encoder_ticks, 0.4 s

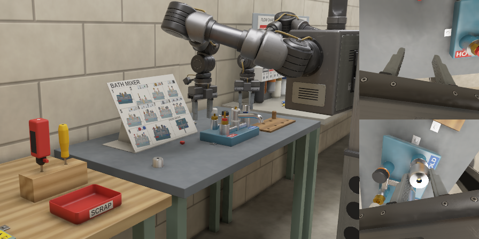R joints 108 12 -111 107 -68 11 56, 478 -90 953, 0 -1 -100, -78 -62 0, 39. L joints 112 33 -117 120 -68 9 -18, 461 230 959, 1 -1 -100, -23 -97 1, 56. Torso joints 727. Base. Camera -585 1430 1304, 68 -70 -22, -72 -70 1
3276,2180,780,3270,1271,2179,2686,39,3328,2419,714,3416,1279,2147,1841,56,727,0,0,2048

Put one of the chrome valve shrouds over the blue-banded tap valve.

3269,2180,777,3270,1273,2170,2686,30,3328,2419,714,3417,1279,2147,1841,56,727,0,0,2048
